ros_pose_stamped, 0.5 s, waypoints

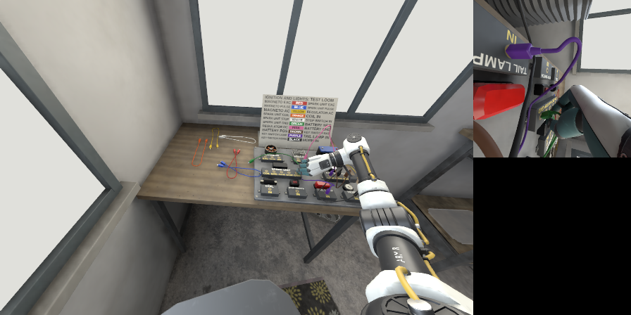R 516 -437 61, 67 31 -68, -38 92 5, 0, tips 13 42 123, 17 52 125, 6 44 64, -10 41 58, -21 41 52. Base. Camera 97 -12 594, 72 -20 -67, -25 -97 2
pose: {position: {x: 0.5155, y: -0.4375, z: 0.0609}, orientation: {x: -0.170, y: 0.900, z: 0.100, w: 0.389}}
gripper: {position: 0.0000}
thumb: {thumb_x: 0.0134, thumb_y: 0.0419, thumb_z: 0.1229}
index: {index_x: 0.0167, index_y: 0.0522, index_z: 0.1245}
middle: {middle_x: 0.0063, middle_y: 0.0444, middle_z: 0.0639}
ring: {ring_x: -0.0097, ring_y: 0.0412, ring_z: 0.0576}
little: {little_x: -0.0215, little_y: 0.0406, little_z: 0.0524}
base: {forward: 0.0000, left: 0.0000, turn_left: 0.000}

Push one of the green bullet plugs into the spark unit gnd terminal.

pose: {position: {x: 0.5155, y: -0.4372, z: 0.0589}, orientation: {x: -0.170, y: 0.902, z: 0.098, w: 0.385}}
thumb: {thumb_x: 0.0155, thumb_y: 0.0417, thumb_z: 0.1235}
index: {index_x: 0.0166, index_y: 0.0518, index_z: 0.1248}
middle: {middle_x: 0.0063, middle_y: 0.0437, middle_z: 0.0687}
ring: {ring_x: -0.0097, ring_y: 0.0409, ring_z: 0.0614}
little: {little_x: -0.0206, little_y: 0.0397, little_z: 0.0551}
base: {forward: 0.0000, left: 0.0001, turn_left: 0.000}
